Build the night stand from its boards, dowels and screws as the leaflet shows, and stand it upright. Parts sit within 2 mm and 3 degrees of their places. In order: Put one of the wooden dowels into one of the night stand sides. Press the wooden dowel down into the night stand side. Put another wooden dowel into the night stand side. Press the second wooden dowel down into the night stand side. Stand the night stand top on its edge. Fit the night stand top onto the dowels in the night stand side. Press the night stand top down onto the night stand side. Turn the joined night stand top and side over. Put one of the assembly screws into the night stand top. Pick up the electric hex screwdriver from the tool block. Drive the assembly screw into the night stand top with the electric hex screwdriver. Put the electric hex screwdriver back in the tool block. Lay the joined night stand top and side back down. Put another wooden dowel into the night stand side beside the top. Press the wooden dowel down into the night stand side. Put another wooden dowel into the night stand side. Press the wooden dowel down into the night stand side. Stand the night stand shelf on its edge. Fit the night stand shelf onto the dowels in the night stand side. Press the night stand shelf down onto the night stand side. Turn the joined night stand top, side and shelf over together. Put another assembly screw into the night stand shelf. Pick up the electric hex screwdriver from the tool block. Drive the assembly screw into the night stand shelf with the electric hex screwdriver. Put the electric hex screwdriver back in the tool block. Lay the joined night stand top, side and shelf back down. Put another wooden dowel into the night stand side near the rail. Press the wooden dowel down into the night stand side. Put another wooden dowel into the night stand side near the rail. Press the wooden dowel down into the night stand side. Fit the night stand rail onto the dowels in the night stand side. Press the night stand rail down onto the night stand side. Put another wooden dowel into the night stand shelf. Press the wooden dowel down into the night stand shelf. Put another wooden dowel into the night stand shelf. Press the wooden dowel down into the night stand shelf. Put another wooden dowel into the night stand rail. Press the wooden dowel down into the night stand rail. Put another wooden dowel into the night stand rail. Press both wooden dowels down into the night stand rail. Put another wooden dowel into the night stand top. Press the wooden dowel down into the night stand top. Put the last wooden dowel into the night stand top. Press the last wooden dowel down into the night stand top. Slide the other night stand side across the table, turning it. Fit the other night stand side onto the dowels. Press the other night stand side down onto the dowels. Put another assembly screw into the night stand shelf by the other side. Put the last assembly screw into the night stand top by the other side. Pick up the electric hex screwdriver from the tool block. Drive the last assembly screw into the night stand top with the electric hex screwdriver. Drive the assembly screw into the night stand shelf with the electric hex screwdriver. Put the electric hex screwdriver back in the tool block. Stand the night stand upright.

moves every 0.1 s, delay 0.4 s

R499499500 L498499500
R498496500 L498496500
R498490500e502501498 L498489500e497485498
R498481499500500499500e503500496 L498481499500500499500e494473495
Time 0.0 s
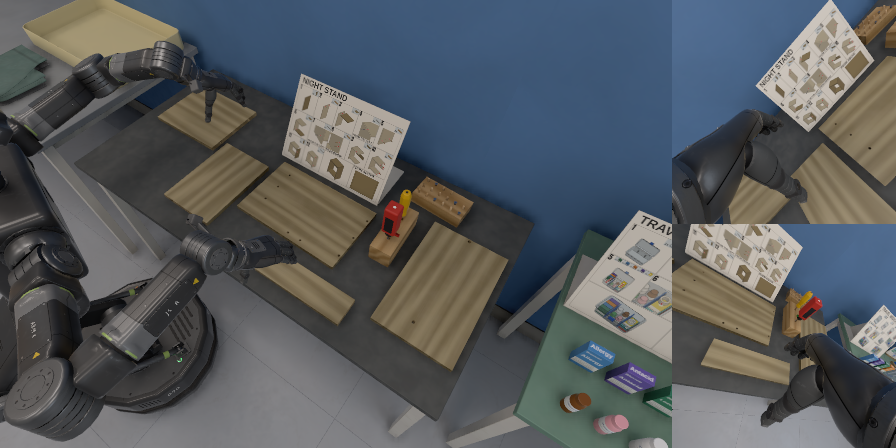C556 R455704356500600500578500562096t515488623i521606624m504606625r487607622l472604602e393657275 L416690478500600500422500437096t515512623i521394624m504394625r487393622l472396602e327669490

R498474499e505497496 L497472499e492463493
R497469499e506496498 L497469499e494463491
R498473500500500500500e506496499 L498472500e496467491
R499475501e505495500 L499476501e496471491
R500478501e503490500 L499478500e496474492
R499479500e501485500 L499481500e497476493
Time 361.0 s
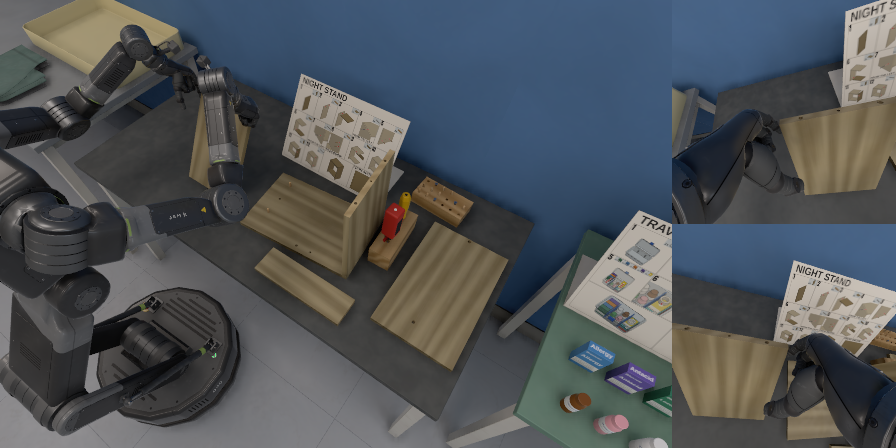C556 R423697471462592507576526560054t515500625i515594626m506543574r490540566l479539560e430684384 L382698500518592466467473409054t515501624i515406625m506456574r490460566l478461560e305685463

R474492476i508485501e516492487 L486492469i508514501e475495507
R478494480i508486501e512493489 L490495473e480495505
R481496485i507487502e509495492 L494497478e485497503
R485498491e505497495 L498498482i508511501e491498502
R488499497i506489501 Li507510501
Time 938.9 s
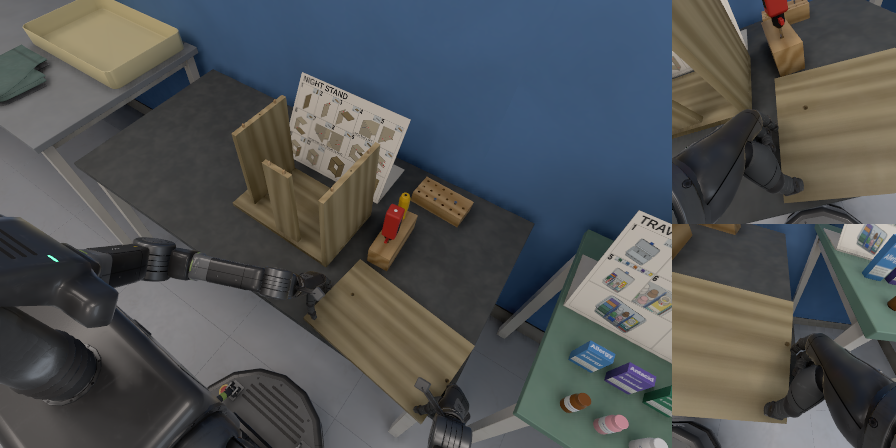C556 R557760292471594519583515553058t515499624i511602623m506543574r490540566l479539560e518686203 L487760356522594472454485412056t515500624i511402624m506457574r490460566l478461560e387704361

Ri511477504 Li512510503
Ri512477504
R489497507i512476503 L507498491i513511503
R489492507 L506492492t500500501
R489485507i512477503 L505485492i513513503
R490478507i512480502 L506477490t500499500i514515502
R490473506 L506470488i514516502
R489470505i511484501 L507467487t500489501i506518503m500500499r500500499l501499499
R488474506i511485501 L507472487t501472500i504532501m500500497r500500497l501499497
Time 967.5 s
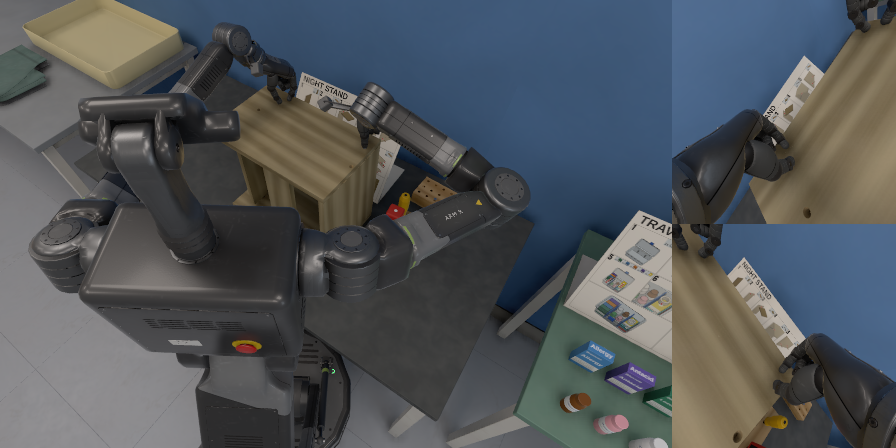C556 R517677432500600502521499598004t515533624i515561625m506544575r490540566l478539560e573648361 L461677474500600501411501453004t514467624i515439625m506456574r490460566l479461560e395653406

Rt500494502 Lt503495499i501508498m500500499r500500499l500500499
Ri501496500 Lt504487496i503517495m500500497r500500497l501500497
Rt501492502i501495499 Lt505478492i505526490
Lt504478491i505528489m500500497r500500497l501499497
Rt500492502i500495499 Lt502488495i503522491m500500497r500500497l501500497
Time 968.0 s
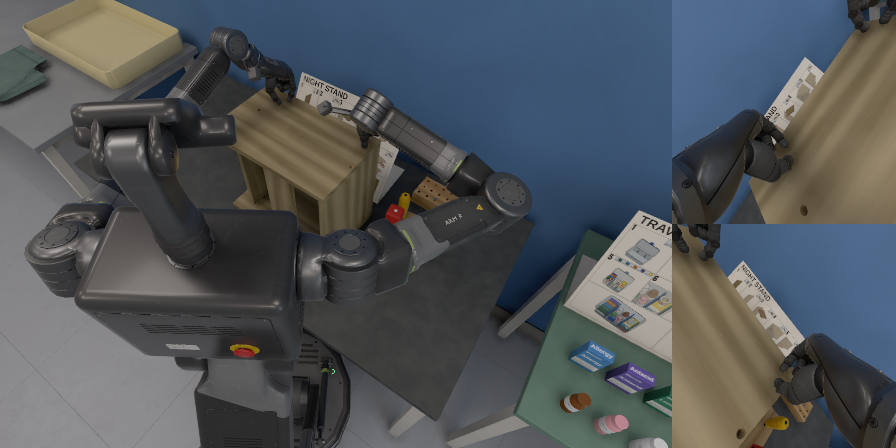C556 R517677431499600505521495598002t515536623i515564626m506544575r490540566l478539560e574649360 L460677474502600504412504453003t513465623i515436625m506456574r490460566l479461560e394655406

Rt500492502 L495527497496500504500t502489495i500517493m500500497r500500497l501500498
Rt500499500i500494498m500500499 Lt503489495i502515494m500500497r500500497l500500498
Rt501506498i502488496m500500497r500500497l501500498 L494528501t503493497i502512496m500500497r500500497l500500498
R500516499t502512497i503483495 L495519501t502499500i501507499m500500497l500500498
R500502500t502519494i504477492m500500497r500500497l501501497 L496503501t501500500i499505499m500500497r500499498l500499498
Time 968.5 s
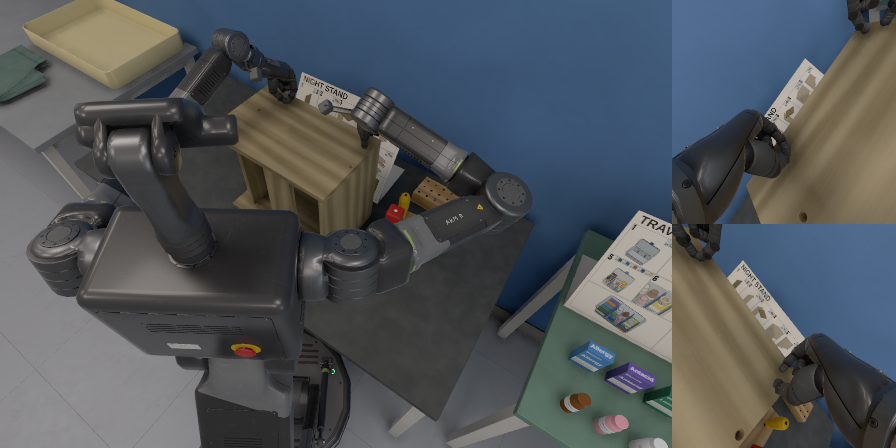C556 R517677432499600504521496598003t515535623i515563626m506544575r490540566l478539560e574649360 L462678474504600503412505454000t514454620i517446622m506456570r490460561l479461555e395656406

R500490504t503523491i504478490m500500497r500500497l501500497 L497491503t501501501i500504500m500500497
R500482507t499492503i498511503m500500502r500500502l500500502 L499482504t500512504i498493503m500500506r500500506l500501505
R498480502r500500502l500500502 L500479501l500501505
Rr500501503l500500503 L499486497i499494501m500500506
R498494496m500500502r500500502 Li500499500l500500502
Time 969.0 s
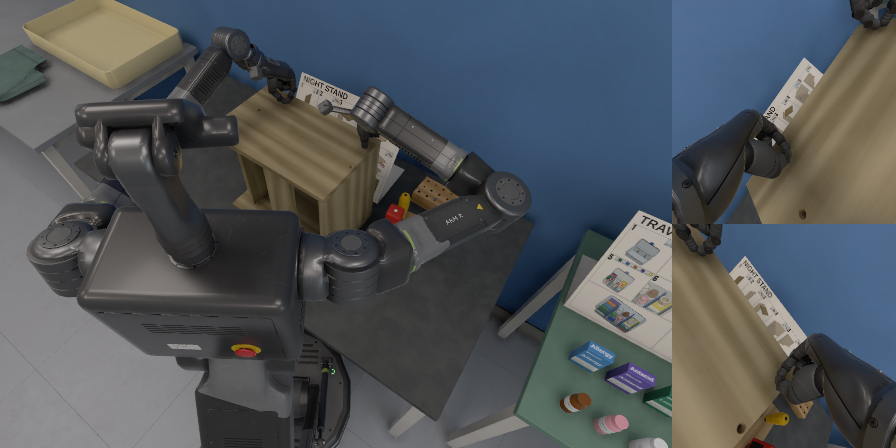C556 R517677431499600501521500598000t516541621i517551622m506544571r490540563l479540557e573649361 L461677474501600501412502453000t515456621i517445623m506456565r491459558l479460552e395655406

Lm500500502r500500502
Lm500500502l500500502
L499500500m500500502
R498499499 Lm500500502
R497499499 L497499499
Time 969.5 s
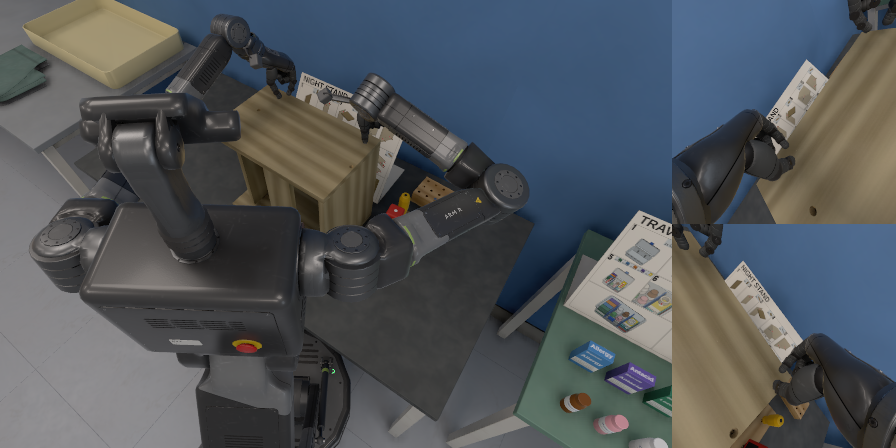C556 R517672432500600500521500598005t515533624i516561625m506544574r490540566l479539559e573647363 L461672474500600500412500453005t515467625i515438625m506456571r491460564l479461558e396650407

hold
L497500499
hold
hold
hold
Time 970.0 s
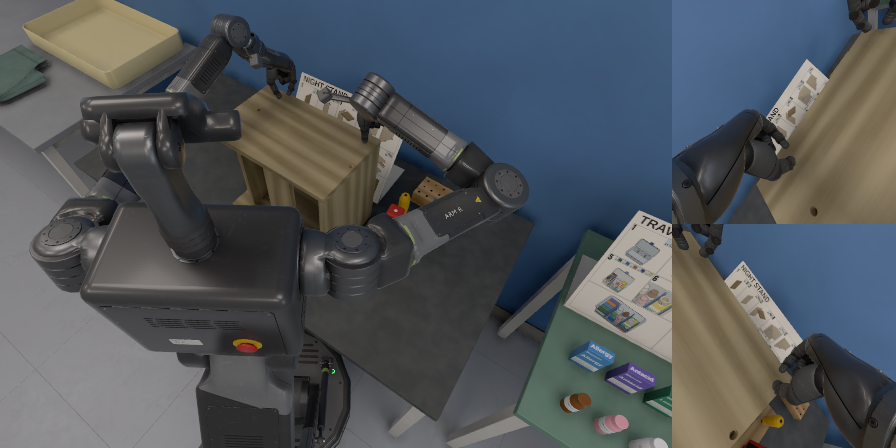C556 R517672433500600500521500598005t515532624i516561625m506544575r490540566l479539559e572647363 L461672475500600500412500453005t515467625i516438626m507456574r491460566l478461559e396650407

hold
R498499499
hold
L497500499
L496500499
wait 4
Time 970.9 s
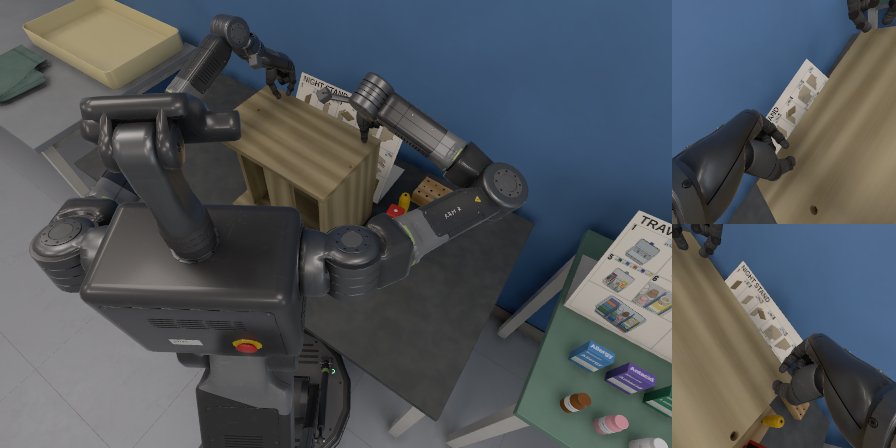C556 R516672433500600500521500598005t515532624i516561625m506544575r490540566l479539559e572647363 L460672475500600500412500453005t515467625i516438626m507456574r491460566l478461559e396651407

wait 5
Rt500495501i500507502m500500504
Rt499482503i500521503m499501520
Rt500467501i503532501m498522541
Rt500463497i507534497m497551544
Rt501473496i508524496m501559527
Rm502538507
Rm502518500
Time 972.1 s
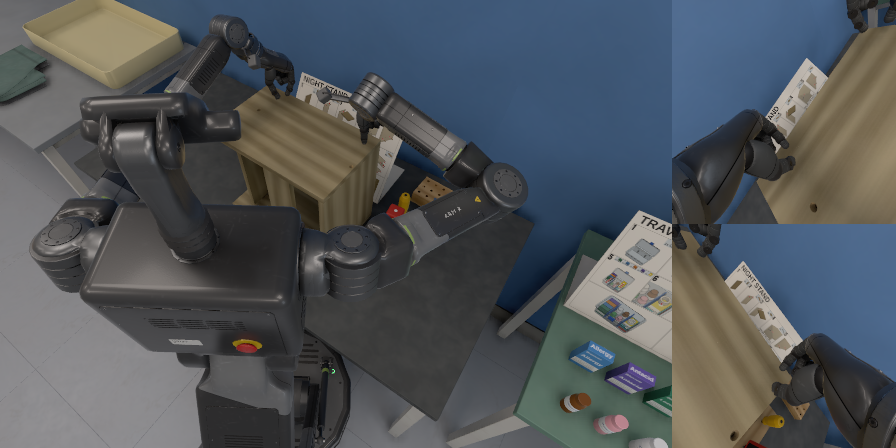C556 R516672433500600500521500598015t515526626i515570627m506543582r490540566l479539559e572647363 L460672475500600500412500453005t515467625i516438626m507456574r491460566l478461559e395651407

Rm501506500
hold
R501499499t500502501i500494501m500497500 L498499499
R510499501499500499500t500508501i500488501m500491500 L493498499498498498500
R522500503t500511501i500486501m500488500 L487497499496495496500
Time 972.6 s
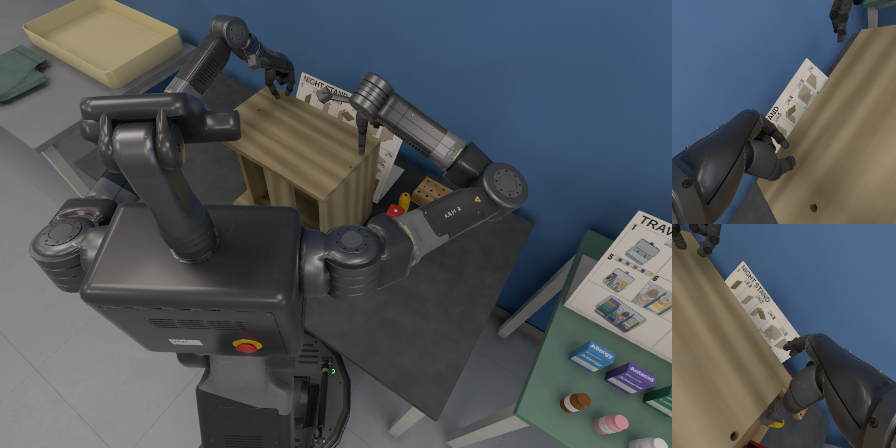C556 R516672433500600500521500598096t515488623i524606624m506603625r490540566l479539559e572647363 L460672475500600500412500453005t515467625i516438626m507456574r491460566l478461559e395651407

R534508503499500498500t500513501i500488500m500488500 L479496500493492494500
R540518501i500488500m500488500 L475496501491490493500
R543528499i500489500m500488500 L471496501489489493500
R541534499500499499500t499503498i500488500m500488500 L471495501489488492500
R540537499t499508499i500488500m500488500 L471496500489488492500
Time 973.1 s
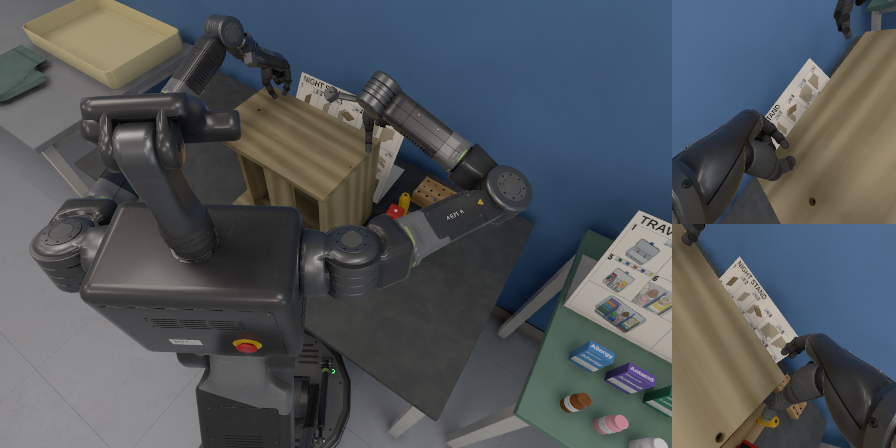C556 R522673434501600499521501598083t515496624i524592626m506596625r490540566l479539559e573647361 L457672475503600497414501450005t515467625i516438626m507456574r491460566l478461559e394651407

R539537500500498499500t500510500i500488500m500488500 L471496501490488492500
R539537501500498500500t500512500i500489500m500488500 L471496501490489492500
R539536502t500511500i500494500m500493500 L471496501489489492500
R539536503501498500500t500511500i500497500m500494500 L470496500489489492500
R539536504501498500500t500511500m500496500 L470496500489488492500
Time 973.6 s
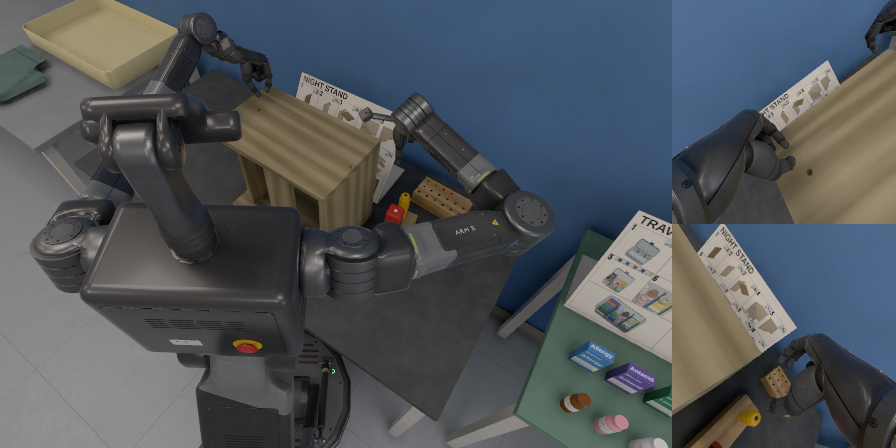C556 R542688434503600498519501598051t515509624i524573626m506577626r490540566l479539559e580648347 L445670475518597481425501434005t515467625i516438626m507456574r491460566l478461559e386654406

R539536505501498500500t500504499i500496499m500496499 L471496500490488492500
R539537505501498500500t502520494i498489496m500489495r500501498l500500498 L471496500490489492500
R539538505501498501500t500503500i500501500m501500500r499500500l500500501 L471496500489489492500
R538537504501498501500t501509498i500498499m500497499r500500499l500500499 L471497500489489492500
R537538505501498501500t499493503i501506502m500506503r500500501l500500501e496510510 L471497500489488492500
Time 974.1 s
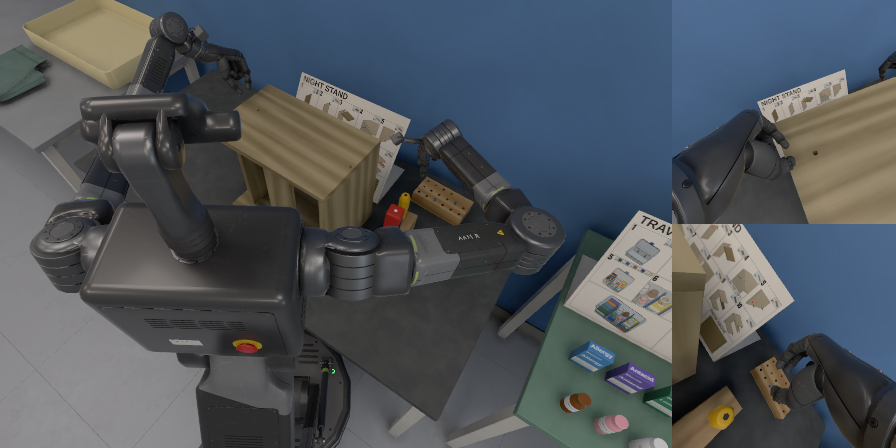C556 R561706435502600498516501599024t515525625i524565626m506565626r490540566l479539559e582648338 L432669476535589470439497421005t515467625i516438626m507456574r491460566l478461559e377656405

R536538505501498500500t499496501m500503501e495512512 L471497500490489492500
R533537505501498500500t499495502e493516513 L471496500490489492500
R531536503m500501500e492519514 L471498500490489492500
R526532503501499500500e491518515 L471497499489489492500
R521527502501499500500 L472497499490489493500
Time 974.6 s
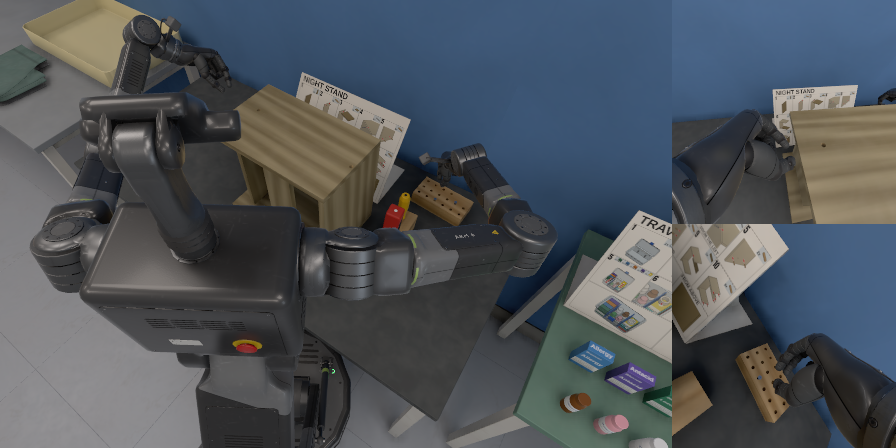C556 R580725438501600499512501599014t516533623i524562625m506562625r490540566l479539559e581652339 L419667476552577463454489412005t515467625i516438626m507456574r491460566l478461559e370658403

R515520501 L477497499492491494500
R510514500500499500500 L483497499494493496500
R506506500 L491498498
L496499498499499499500
R500498499
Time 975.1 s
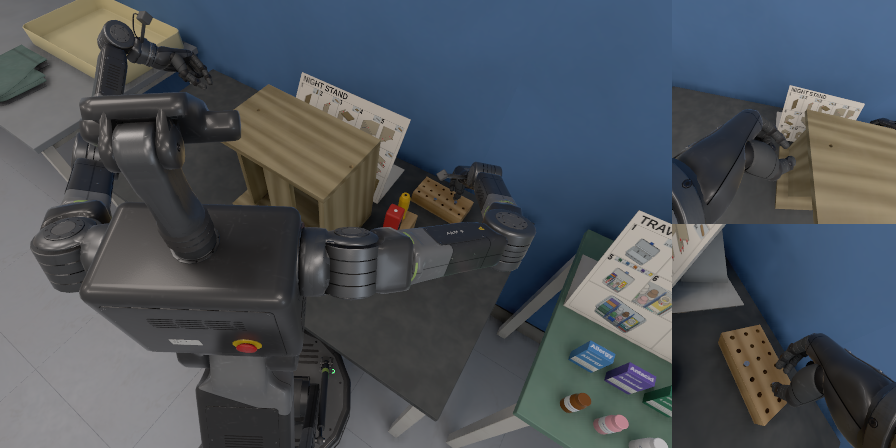C556 R594741440500600500510500600020t515529625i524564625m506564625r490540566l479539560e577660346 L406665477568563463469478407005t515467625i516438626m507456574r491460566l478461559e363659400

hold
L498499499
hold
hold
L499499499
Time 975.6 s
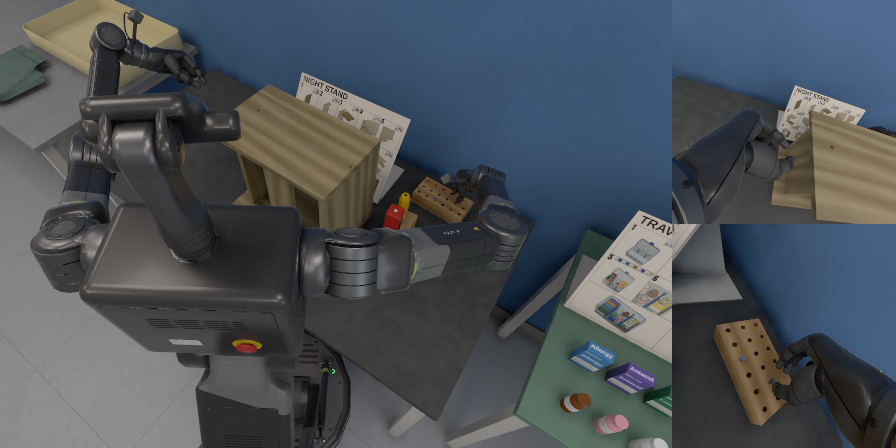C556 R596744440500600500509500600020t515529625i524564625m506564625r490540566l479539560e576664348 L404665477572559463472476407005t515467625i516438626m507456574r491460566l478461559e361660399

hold
hold
hold
R498498500
R497498501
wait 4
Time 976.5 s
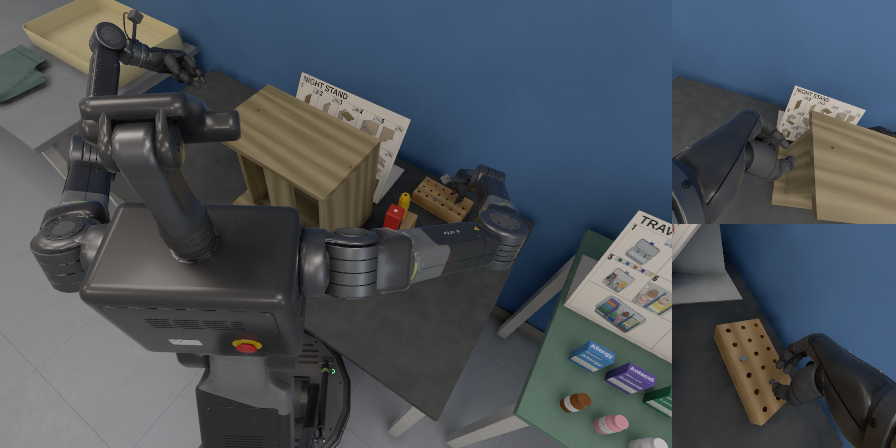C556 R596744440500600500509500600020t515529625i524564625m506564625r490540566l479539560e576664348 L403665477572559463472476407005t515467625i516438626m507456574r491460566l478461559e361660399

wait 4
R501505496t500503500i500497500m500497500
R502511494501500499500t501509498i500496499m500497499r500500499l500500499
R502513494t500503500i500498500m500498500r500499500l501500500
R500511496t501507498i499497499m500497499r500500499
R500509498t501514495i499493498m499493497r500500497l500500498
R499508498t500498500i500500501m500500501r500500501l500500501
R499504499t499493502i501503501r500500501l500500501
